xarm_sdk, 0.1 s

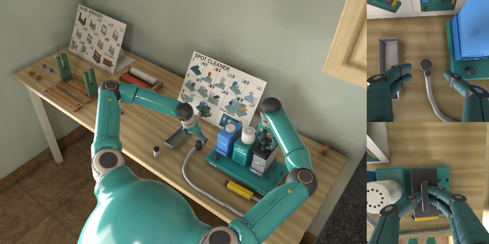R 625 -91 179, 20 -2 -98, 0 -100 2, 7, tips 0 -18 145, 12 7 146, -12 7 146. L 544 205 87, 38 -2 -93, -10 -99 -1, 64, tips 0 41 145, 12 -40 146, -12 -40 147. Base. Camera -340 -430 1219, 56 46 -69, 63 -78 0
right.set_servo_cartesian([625.4, -91.0, 179.3, 178.9, -11.3, 0.0])
right.set_gripper_position(50)
right.move_thumb(0.0, -17.8, 144.6)
right.move_index(11.5, 6.7, 146.1)
right.move_middle(-11.5, 6.9, 146.0)
left.set_servo_cartesian([543.6, 205.1, 86.8, -179.1, -22.2, -6.0])
left.set_gripper_position(433)
left.move_thumb(0.0, 41.2, 145.2)
left.move_index(11.5, -40.1, 146.5)
left.move_middle(-11.5, -40.2, 146.6)
base.move(0.0, 0.0, 0.0)

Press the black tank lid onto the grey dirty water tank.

right.set_servo_cartesian([630.9, -93.0, 177.3, 178.7, -11.5, 0.0])
right.set_gripper_position(1)
right.move_thumb(0.0, 10.3, 129.6)
right.move_index(11.5, -17.1, 132.2)
right.move_middle(-11.5, -14.7, 134.2)
left.set_servo_cartesian([543.3, 205.2, 87.1, -179.1, -22.2, -6.0])
left.set_gripper_position(438)
left.move_thumb(0.0, 41.1, 145.3)
left.move_index(11.5, -40.4, 146.5)
left.move_middle(-11.5, -40.5, 146.6)
base.move(0.0, 0.1, 0.0)
